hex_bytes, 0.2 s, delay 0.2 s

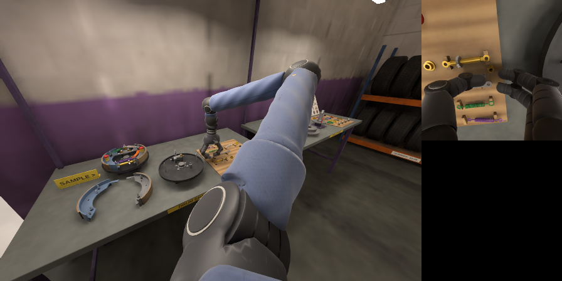R 5 536 805, 0 100 0, -95 0 -32, 20, tips 0 -22 158, 15 20 160, -15 20 160. Base. Head -76 27. Camera 576, 0 46 89, 100 0 0

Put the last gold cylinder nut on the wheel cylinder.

7F97FA8398008027F6DE7800800800800800800800800800800800800800800
